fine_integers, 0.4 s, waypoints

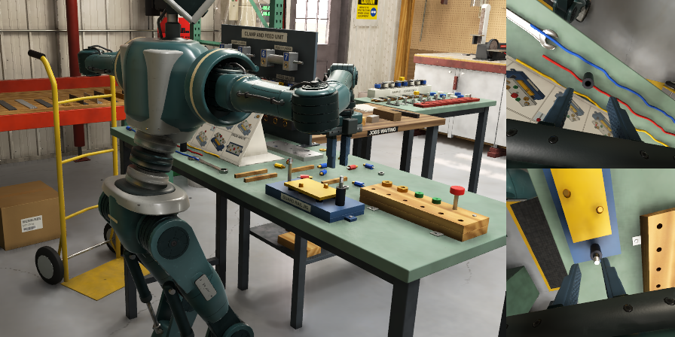R 286 -367 140, 0 -2 -100, 100 0 0, 31. L 268 384 116, -1 0 -100, -35 94 0, 52. Base. Camera -679 -1328 506, 57 77 -28, 81 -59 3
28646,-36666,13956,22164,22055,-194,3119,26767,38371,11554,5594,-30861,-48,5162,0,0,0

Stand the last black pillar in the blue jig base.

27537,-36012,17940,22139,22049,-197,3119,26781,38414,7903,5588,-30881,-21,3862,-15,-8,-1
